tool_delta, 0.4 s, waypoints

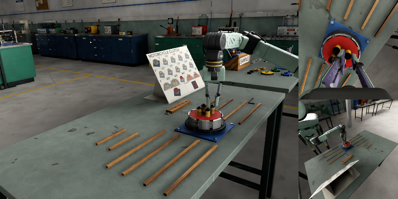R 248 351 997, 0 100 0, 98 0 -21, 18. Base. Camera 468, -1 31 95, 100 4 0

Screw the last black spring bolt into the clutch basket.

R500500497500500450499 B500500500
